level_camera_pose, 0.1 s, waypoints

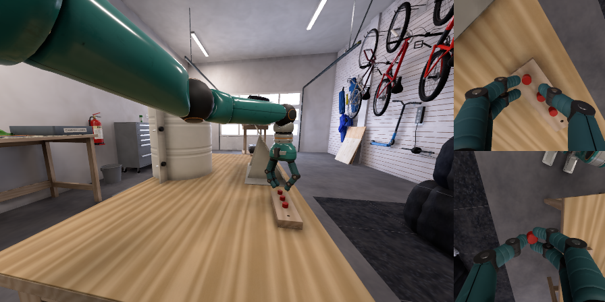R 345 55 139, 0 100 1, -97 0 23, 4, tips 0 -10 145, 12 13 146, -12 8 146. L 188 196 500, 1 100 0, 65 -1 -76, 26, tips 0 22 145, 12 -21 147, -12 -20 147. Base. Head 34 9. Camera 876, 0 15 99, 100 0 0
R586514285500600501403500523004t500500500i500500500m500500500 L547549375501600500565499424026t500500500i500500500m500500500 B500500500 E500500

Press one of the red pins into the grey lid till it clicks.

R586514284500600501403500523000t500519490i500478489m500491496 L547554376501600500564499423016t500496499i500504499m500504499
